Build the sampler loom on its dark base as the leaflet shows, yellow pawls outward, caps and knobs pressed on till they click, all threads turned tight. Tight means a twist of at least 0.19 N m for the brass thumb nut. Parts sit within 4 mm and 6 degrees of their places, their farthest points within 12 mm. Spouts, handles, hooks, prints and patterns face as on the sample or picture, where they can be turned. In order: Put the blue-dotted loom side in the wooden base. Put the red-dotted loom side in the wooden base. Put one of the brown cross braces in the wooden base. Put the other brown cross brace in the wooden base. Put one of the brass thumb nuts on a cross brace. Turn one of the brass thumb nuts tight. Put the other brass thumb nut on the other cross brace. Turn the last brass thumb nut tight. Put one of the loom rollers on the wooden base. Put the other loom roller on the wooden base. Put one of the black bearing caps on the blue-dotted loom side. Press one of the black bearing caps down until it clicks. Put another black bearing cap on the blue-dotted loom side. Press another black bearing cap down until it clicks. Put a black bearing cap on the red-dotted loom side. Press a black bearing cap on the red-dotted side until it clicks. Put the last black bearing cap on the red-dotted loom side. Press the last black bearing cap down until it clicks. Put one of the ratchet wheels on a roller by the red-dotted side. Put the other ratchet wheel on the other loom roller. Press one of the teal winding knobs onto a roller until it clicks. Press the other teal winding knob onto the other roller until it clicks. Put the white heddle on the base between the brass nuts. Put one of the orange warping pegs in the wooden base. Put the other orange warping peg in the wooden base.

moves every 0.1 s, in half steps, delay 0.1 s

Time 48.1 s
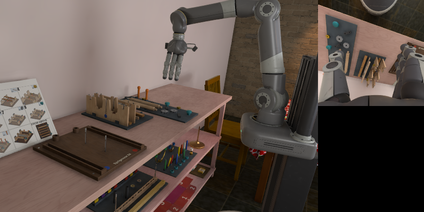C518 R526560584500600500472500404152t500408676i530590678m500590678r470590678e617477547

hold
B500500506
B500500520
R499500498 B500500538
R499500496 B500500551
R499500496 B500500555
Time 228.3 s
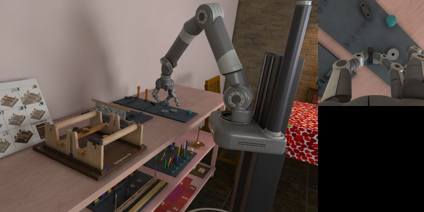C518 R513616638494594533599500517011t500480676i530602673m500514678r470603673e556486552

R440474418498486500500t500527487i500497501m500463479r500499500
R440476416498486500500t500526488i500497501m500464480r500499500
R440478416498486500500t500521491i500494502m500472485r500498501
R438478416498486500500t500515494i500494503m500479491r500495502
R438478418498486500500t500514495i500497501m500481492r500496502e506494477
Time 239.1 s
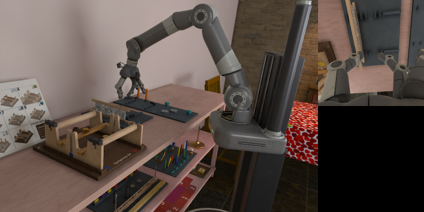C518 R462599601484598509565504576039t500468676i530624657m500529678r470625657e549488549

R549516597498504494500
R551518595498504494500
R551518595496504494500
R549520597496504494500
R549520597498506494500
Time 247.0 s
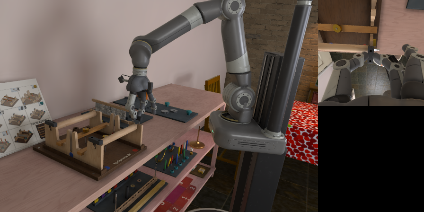C518 R484595510500600500551500586010t500481675i530594676m500514678r470595676e569478526

R496520504510500495500
R498524502508500495500
R500520500
hold
hold
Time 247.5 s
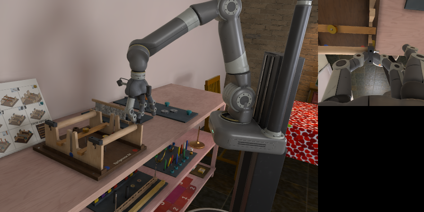C518 R484599510502600505551494586010t500481675i530594676m500514678r470595676e565479524

R500500502
hold
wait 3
Rt500514495m500477489
R500498500t500501500m500499500
Rt500499500m500501500
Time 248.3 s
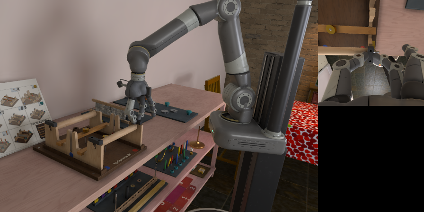C518 R484600510502600505551494586010t500481675i530594676m500514678r470595676e565479524

Rt500498500m500502500
Rt500497499m500503499
R500496502t500494499i500509496m500507499r500509496
R500482502t500493500i500517491m500507500r500519490
R502468504t500496500i500517490r500520488
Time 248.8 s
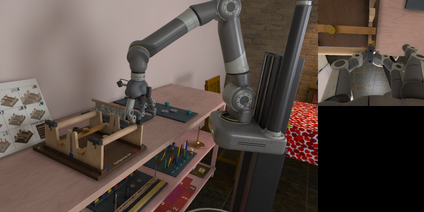C518 R484599510502600505551494586019t500476675i530596676m500519678r470597675e565479524

R511474517t500500501i500516489r500516489
R518488531i500514490r500512491
R516506527i500511492r500509493
R509516515i500506495
R502522506i500502498r500502498
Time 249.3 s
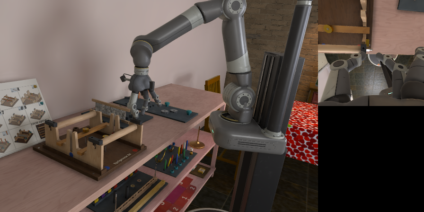C518 R487595516502600505551495586027t500474676i530622659m500524678r470623659e570477526

R502526502i500501499
R502536504i500504496
R502542506t500497501i500504496r500503497
Rt500496502
R505538508t500494504i500504496
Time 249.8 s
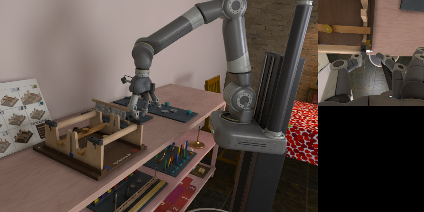C518 R486597515500600503550498586023t500477673i530622659m500524678r470622659e570477526

Ri500503497
Rt500493505
R505532508t500487506m500505500
R502516506t500485506
R500498504508498493500t500484506i500503497
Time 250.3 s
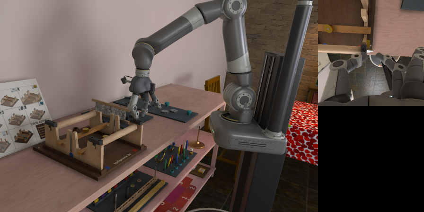C518 R487597515500600502551499586025t500477673i530621660m500525678r470622659e570477526

R493480515508490497500t500485505m500501500
R488466533506482500500t500487503
R485470567504472502500t500501499i500503497
R479484594504462504500t500507497
R477496602506454504500i500503497
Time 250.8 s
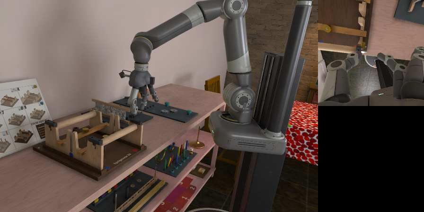C518 R484591524500600505538495592044t500461679i530620662m500529678r470622659e572477528

R477502602506450504500t500505498i500503497
R477504604506450504500i500506494
R477506604506448504500
R477510602508448505500i500507494e486504531
R479512602510448505500
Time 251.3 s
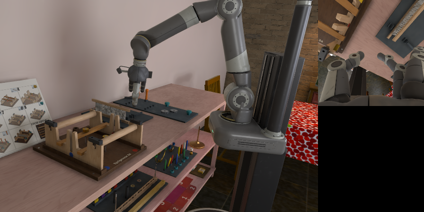C518 R478591553493599509491491599037t500468676i530618662m500529678r470622659e569478533

R479512604510448503500i500504497
R477512602510448503500i500503497
R477512602512448503500
R479512602512448503500
R479516600514448503500
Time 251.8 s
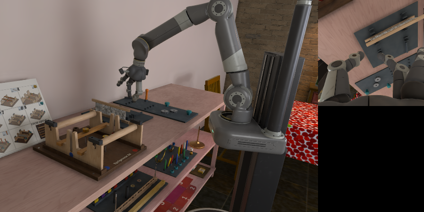C518 R471595582485598512444481581037t500469676i530624657m500529678r470622659e564480543

R477516602514448503500
R477514602516448501500
R479516602516448501500
R479518600516450501500
R477518602518450503500
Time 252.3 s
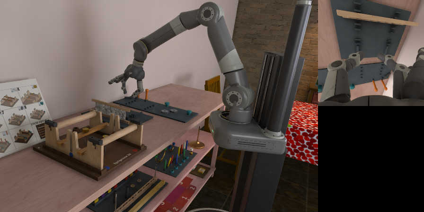C518 R465599610477596515413473540037t500469676i530625657m500529678r470623659e557486557

R477518602518450501500
R479518602520450501500
R477520600520450501500
R477520600520450501500
R477520600522450500500
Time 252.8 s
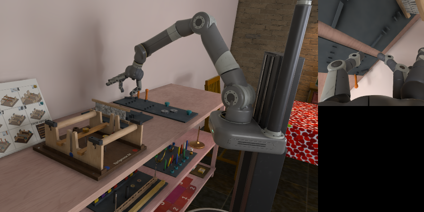C518 R458604639469593518405471490037t500469676i530625657m500529678r470623659e553497576

R479520600524452498500
R479522600524452498500
R477524600524452500500
R477526600524456500500
R477526596522460498500
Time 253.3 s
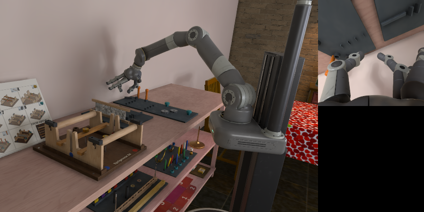C518 R452610668461590521421480442037t500469676i530625657m500529678r470623659e552515595

R478526588520464499500
R481528575518472499500
R489528549514482501500
R494524523508490501500
R497512508
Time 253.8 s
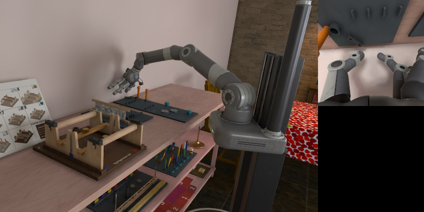C518 R447618689456587523443493418037t500469676i530625657m500529678r470623659e548538606

hold
hold
hold
hold
hold
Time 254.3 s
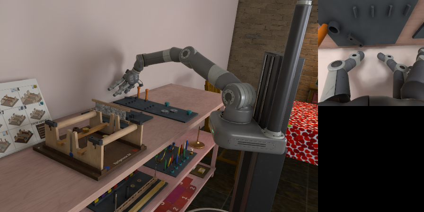C518 R447620691456586524444494417037t500469676i530625657m500529678r470623659e547540607

hold
R502514498
R502528498
R502528500
R502520500
R500510500
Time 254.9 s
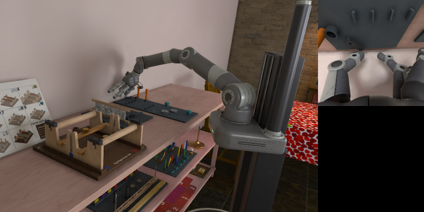C518 R447624690456586524444494417037t500469676i530625657m500529678r470623659e548542608

R500504498
R497502488
R494500478
R492500472
R492500470
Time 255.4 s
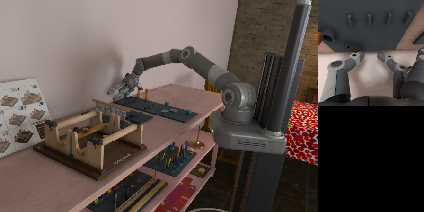C518 R447625688456586524444494417036t500469676i530625657m500529678r470623659e548540607

R492500470
R492498472
R492498474
R494500478
R497500486
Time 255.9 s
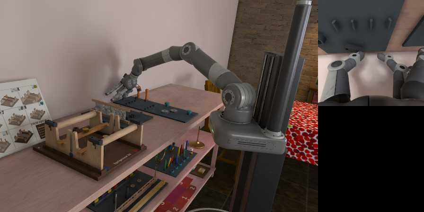C518 R444625680456586524444494418036t500469676i530625657m500529678r470623659e548534605

R498498494
R500486500
R500474500
R500470500
R500474500
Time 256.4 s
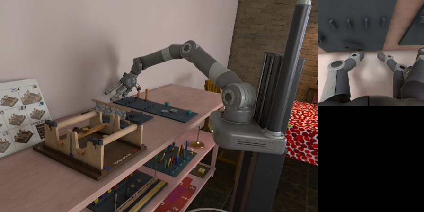C518 R444623679456586524444494418036t500469676i530625657m500529678r470623659e548532603

R500486500
hold
hold
hold
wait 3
R500510502
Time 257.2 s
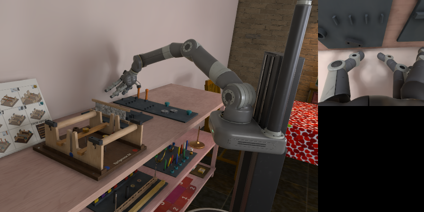C518 R444619679456586524444494417036t500469676i530625657m500529678r470623659e548530603

R500520504
R500524506
R500520504
R502516502
R500512500
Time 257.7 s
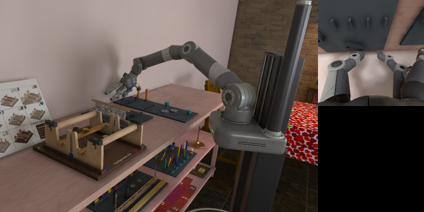C518 R444624680456586524444494417036t500469676i530625657m500529678r470623659e548533604

R500506500
R500502498
R503502490
R509502479
R510500475e516476497
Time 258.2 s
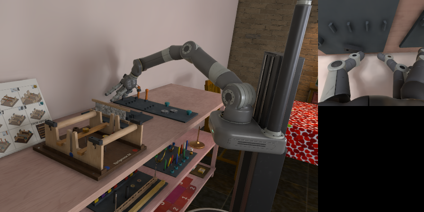C518 R445626678456586524444494418036t500469676i530625657m500529678r470623659e548533604

R510500473e516478497
R510500475
R511500479
R505500488
R502498498
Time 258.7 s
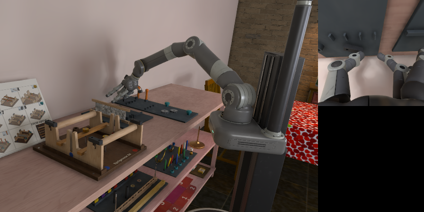C518 R447626672455586524444494418036t500469676i530625657m500529678r470623659e551526602

R500486500
R500472500
R500470500
R500476500
R498486500
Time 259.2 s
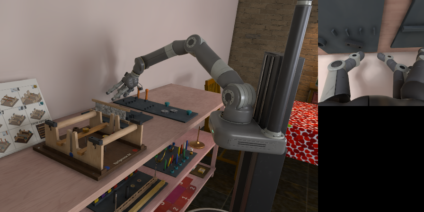C518 R448620672456586524444494417036t500469676i530625657m500529678r470623659e552524602

hold
hold
hold
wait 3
R504486504498508496500t500492500m500509500
R509474511495516490500t500483500m500517500
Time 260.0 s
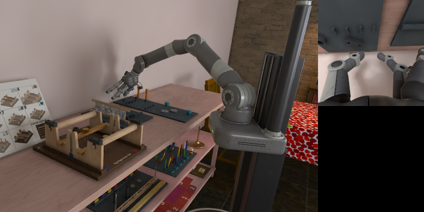C518 R447619672456587524443494418037t500469676i530625657m500529678r470623659e552523601

R518478527493526486500t500482500m500518500
R527496538491534485500
R527516538493534482500
R520532527495532484500m500502500
R511534515497522490500t500499500
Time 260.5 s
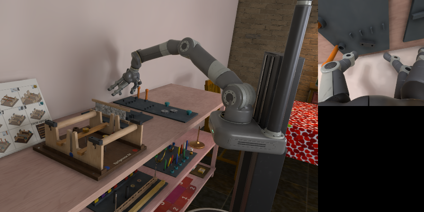C518 R454618680475593527422498437073t500451676i530625657m500547678r470623659e544528598

R504526506500510494500
R502512502
R500504500
hold
hold
hold
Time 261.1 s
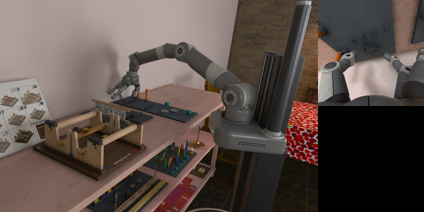C518 R455623682481594528418500443074t500450676i530625657m500548678r470623659e539534598

hold
hold
R500514500500502500500t500508500m500492500r500502498
R500528500t500512500m500488500
R500532500t500512500m500488500
R500524498t500512500m500488500
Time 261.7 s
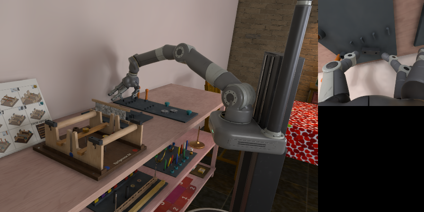C518 R455627682481594528417500444058t500458676i530625657m500539678r470622660e539535598

R502512498t500504499i500499501m500494499
Rt500512497i500495505m500481495r500500499
Rt500523493i500493506m500465487r500497503
Rt500529490i500493506m500457481r500494505
R500504498i500492506r500493505
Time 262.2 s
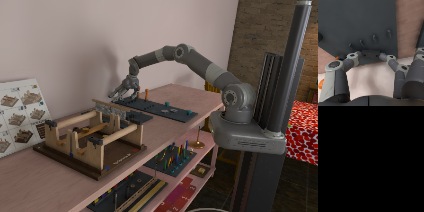C518 R455629682481594528417500444047t500463675i530620661m500534678r470618663e538536598

Rt500530490i500492506m500456482r500493505
Ri500492506r500494504
Ri500492505r500493505
Ri500492505r500493504
hold
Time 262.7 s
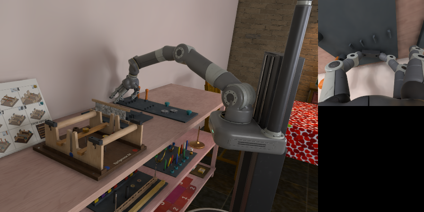C518 R455629682481594529417501444046t500464675i530608670m500533677r470608670e538536598

R500502498i500493504r500499500
R500486496r500496502
R497466488498504500500r500495503
R494446464498510500500
R489442435498514500500i500498501m500457482r500496502
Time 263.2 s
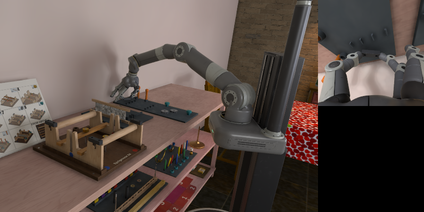C518 R454624680482594528416500446046t500464675i530600674m500533677r470601674e538534597

R486448415498518500500
R486456409498522498500
R483462405496522496500
R483464403496522498500
R483466403498524498500
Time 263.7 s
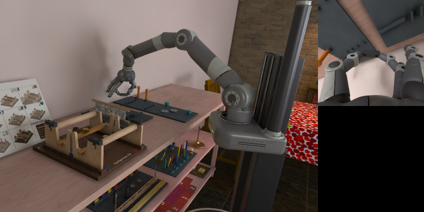C518 R450611655487595529407499462046t500464675i530599675m500533677r470597676e537517583

R483468401498524498500
R483472401496524498500
R483472401496524496500
R483474401498524496500i500499500r500499500
R483476401500522498500e491484453
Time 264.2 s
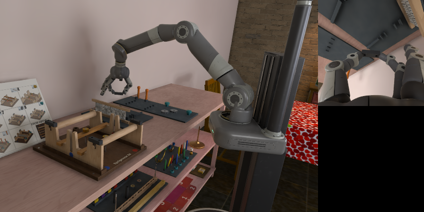C518 R446603628495596529401500485046t500464675i530598675m500533677r470597676e534507566

R483476401500522498500i500498500r500498500
R483476401498524498500i500497501r500498501
R481478399500524498500
R481480399500522498500
R483480399500522498500
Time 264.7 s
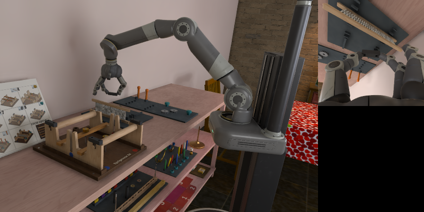C518 R441596600503595530400501508046t500464675i530595676m500533677r470595676e531503552

R483482401500524498500
R483484399502524498500
R483486399502524498500
R483488399502522500500
R483488399502522500500
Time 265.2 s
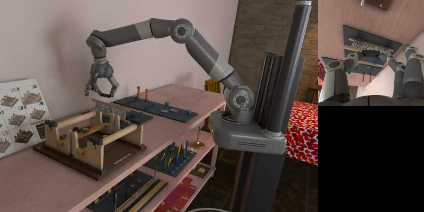C518 R437591571510595529405501530046t500464675i530595676m500533677r470594677e526505538

R483492399502522498500
R483500401502522498500
R484510411502518498500
R487516427502514498500
R493522454502508500500
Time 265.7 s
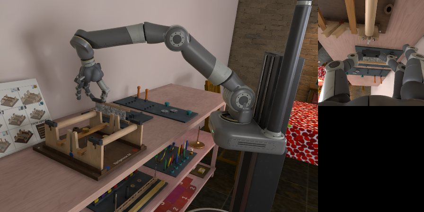C518 R432591544517594529413501548046t500464675i530595676m500533677r470594677e519513526

R496524478500504500500
R500516494
R500506500
hold
hold
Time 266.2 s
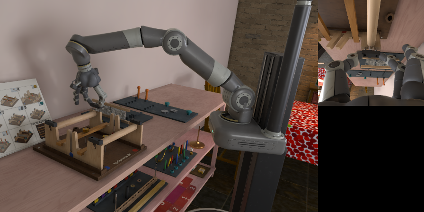C518 R432595540518594529414501551046t500464675i530595676m500533677r470594677e517516522

hold
hold
hold
R500510502496498500500
R500518502492498501500
R502520502
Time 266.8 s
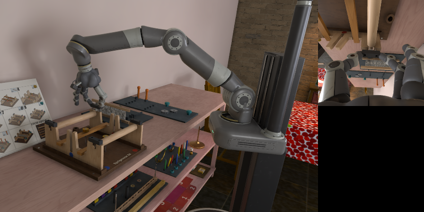C518 R432597540518595527414502550046t500464675i530595676m500533677r470594677e517516523

R500516502
R500510500
hold
hold
hold
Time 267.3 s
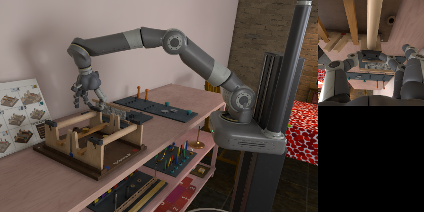C518 R432599540518595525414503550046t500464675i530595676m500533677r470594677e517516524

hold
hold
hold
R500500500t500515496m500477493
Rt500501500m500499500
R500498500t500499500m500501500
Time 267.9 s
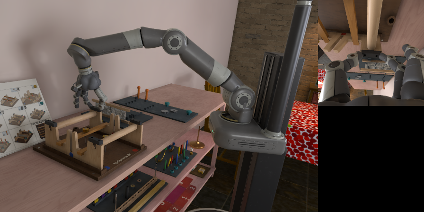C518 R432599540518595525414503550047t500463675i530595676m500534677r470594677e517516524

Rt500497500m500502500
Rt500497500m500502500
R500496500t500494500i500509496m500506500r500509496
R500484502t500494500i500519490r500517491
R496474504t500496500i500519489r500517490
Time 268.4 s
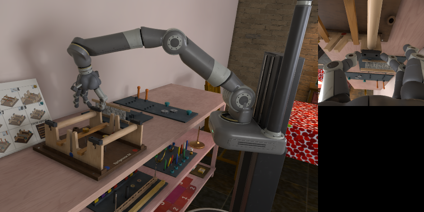C518 R432599540518595525414503550058t500458675i530600674m500539678r470599675e517516524

R479480515i500515490r500514491
R462492525i500511491r500512491
R456502527i500509492r500511491
R462504525i500506494r500505495
R479510515i500504497r500505496
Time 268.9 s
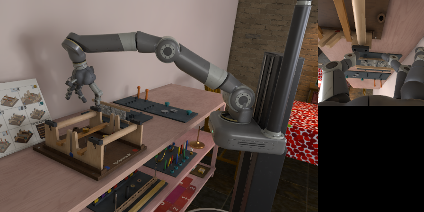C518 R424595545518595525414503550063t500456675i530621659m500542678r470619662e511525526

R492520507r500505496
R498522500r500503497
R498528500t500500501r500504496
R496536500
R496542500
